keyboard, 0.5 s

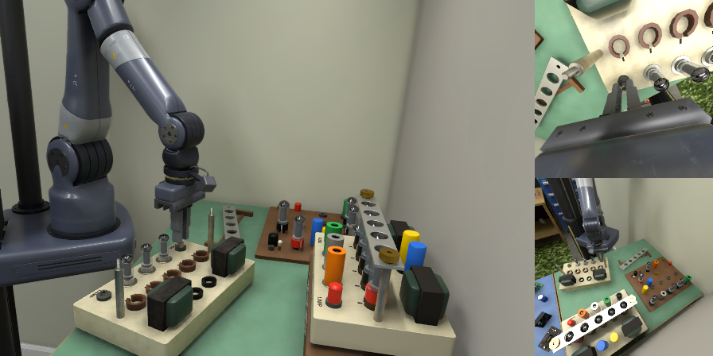R -158 371 775, 0 100 0, -43 0 -90, 12. Base. Camera 1255, 2 29 96, 100 -7 0

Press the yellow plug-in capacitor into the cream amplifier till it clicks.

> z29
